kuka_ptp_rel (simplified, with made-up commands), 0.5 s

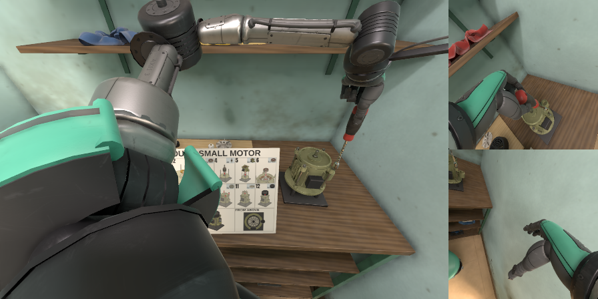R joints 113 105 -59 127 -72 100 -161, 259 -375 481, 0 0 -100, 99 14 0, 96, tips 15 -12 123, 21 106 124, 4 106 125, -13 107 122, -28 104 102. L joints 131 52 -117 110 71 -67 82, 539 195 393, 20 -11 -97, -93 -32 -16, 14, tips 14 -26 124, 15 -66 125, 7 -45 63, -10 -43 56, -22 -42 51. Torso joints 415. Base. Head 57 39. Camera 49 72 586, 42 65 -63, 84 -55 -1

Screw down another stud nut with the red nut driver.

R: PTP_REL {A1 0.06, A2 0.02, A3 0.10, A4 0.31, A5 0.09, A6 0.04, A7 0.26}
L: PTP_REL {A1 -5.10, A2 -18.61, A3 2.60, A4 -17.31, A5 10.44, A6 -29.75, A7 43.93}
L: GRIP(0.0)
